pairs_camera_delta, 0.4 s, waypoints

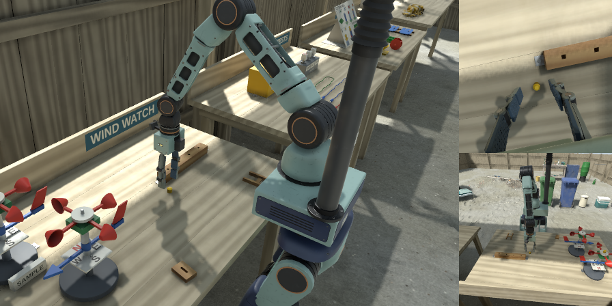R -210 84 1492, -10 85 52, 46 -42 78, 61. Base. Camera 919, 9 -85 -52

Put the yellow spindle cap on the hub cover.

position x=+3 y=+19 z=+9 rotation rx=+0.0 ry=+0.2 rz=+0.1 grip=-24 | base forward=+0 left=+0 turn_left=+0.0
